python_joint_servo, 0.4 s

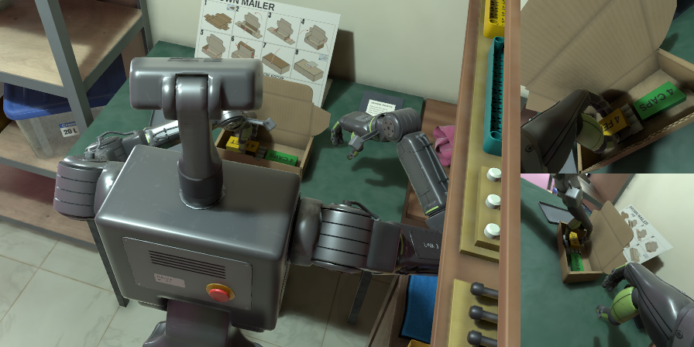R joints 34 51 -28 110 71 -66 -9, 491 -207 968, 10 12 -99, 70 69 16, 34, tips 15 22 124, 23 71 125, 7 71 126, -10 40 66, -22 39 59. L joints 48 22 -59 98 23 -83 54, 531 56 881, -1 0 -100, -100 8 1, 39, tips 15 -18 125, 24 -72 126, 7 -72 126, -10 -42 56, -22 -42 51. Torso joints 449. Base. Camera -447 -188 1889, 65 14 -75, 23 -97 2
right.servo_j([0.598, 0.883, -0.481, 1.920, 1.235, -1.158, -0.155])
right.gripper.move(0.034)
right.move_thumb(0.015, 0.022, 0.124)
right.move_index(0.023, 0.071, 0.125)
right.move_middle(0.007, 0.071, 0.126)
right.move_ring(-0.010, 0.040, 0.066)
right.move_little(-0.022, 0.039, 0.059)
left.servo_j([0.846, 0.381, -1.034, 1.710, 0.397, -1.453, 0.940])
left.gripper.move(0.039)
left.move_thumb(0.015, -0.018, 0.125)
left.move_index(0.024, -0.072, 0.126)
left.move_middle(0.007, -0.072, 0.126)
left.move_ring(-0.010, -0.042, 0.056)
left.move_little(-0.022, -0.042, 0.051)
torso.move(0.449)
base.move(0.000, 0.000, 0.000)

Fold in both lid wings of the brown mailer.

right.move_little(-0.021, 0.039, 0.059)
left.gripper.move(0.047)
left.move_thumb(0.015, -0.016, 0.125)
left.move_index(0.024, -0.077, 0.126)
left.move_middle(0.007, -0.078, 0.126)
left.move_ring(-0.010, -0.041, 0.061)
left.move_little(-0.021, -0.040, 0.055)
